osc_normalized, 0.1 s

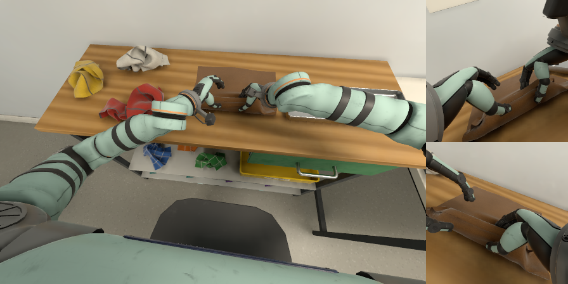R 505 -24 870, -9 50 -86, 100 1 -9, 27, tips 11 20 104, 18 59 105, 3 59 105. L 494 46 915, 37 -49 -79, -91 -1 -42, 45, tips 13 -10 104, 17 -68 105, 3 -69 105. Base. Head 8 55. Camera 145 10 1313, 43 8 -90, 14 -99 -2

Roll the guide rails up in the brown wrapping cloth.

[-0.001, 0.000, 0.004, -0.001, 0.055, 0.000, 0.71, 0.000, 0.000, 0.000, 0.000, 0.000, 0.000, 0.000, 0.000, 0.000, 0.000, 0.000, 0.000, 0.000, 0.000, 0.000, -0.13, 0.000, 0.000, 0.000, 0.000, 0.000, 0.000, 0.000, 0.000, 0.000, 0.000, 0.000, 0.000, 0.000, 0.000]
